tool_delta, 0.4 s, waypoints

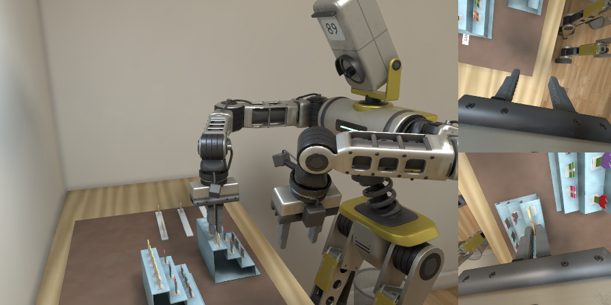R -43 471 908, 0 100 0, -96 0 -29, 7. L 123 385 695, -6 94 34, 96 -3 26, 52. Base. Camera 605, -1 29 96, 100 2 0

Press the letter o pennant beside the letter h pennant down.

R500494482500500500502 L500500500 B500500500
